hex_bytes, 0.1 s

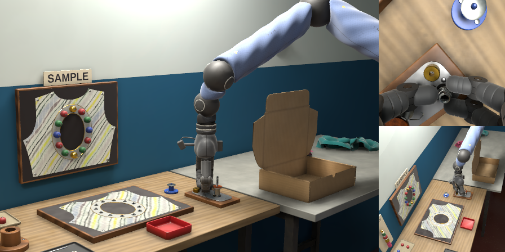R 57 507 1602, 0 100 0, 0 0 100, 7, tips 0 -16 158, 15 14 160, -15 13 160. Camera 526, 0 19 98, 100 -2 0

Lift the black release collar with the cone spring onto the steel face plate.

800800800800800800FA7800800800800800800800800800
